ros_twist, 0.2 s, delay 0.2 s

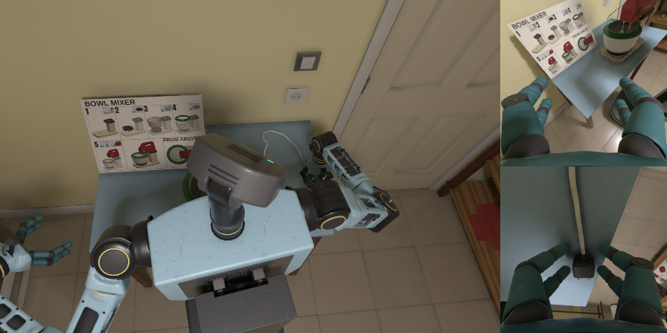R 337 -402 23, -16 0 -99, 0 -100 0, 43, tips 19 -30 131, 19 29 130, -19 29 130, -19 -29 130. L 233 464 274, 57 -65 -51, -79 -60 -13, 100, tips 19 58 131, 19 -58 131, -19 -58 131, -19 58 131. Base. Camera -193 43 1244, 46 -15 -87, -25 -97 4

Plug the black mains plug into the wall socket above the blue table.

right_twist: {linear: {x: 0.000, y: 0.000, z: 0.000}, angular: {x: 0.00, y: 0.00, z: 0.00}}
right_gripper: {position: 0.032}
right_thumb: {thumb_x: 0.000, thumb_y: 0.031, thumb_z: -0.003}
right_index: {index_x: 0.000, index_y: -0.040, index_z: -0.002}
right_middle: {middle_x: 0.000, middle_y: -0.040, middle_z: -0.002}
right_ring: {ring_x: 0.000, ring_y: 0.044, ring_z: -0.002}
left_twist: {linear: {x: 0.000, y: 0.000, z: 0.000}, angular: {x: 0.00, y: 0.00, z: 0.00}}
left_gripper: {position: 0.100}
left_thumb: {thumb_x: 0.000, thumb_y: 0.000, thumb_z: 0.000}
left_index: {index_x: 0.000, index_y: 0.000, index_z: 0.000}
left_middle: {middle_x: 0.000, middle_y: 0.000, middle_z: 0.000}
left_ring: {ring_x: 0.000, ring_y: 0.000, ring_z: 0.000}
cmd_vel: {linear: {x: 0.000, y: 0.000}, angular: {z: 0.00}}
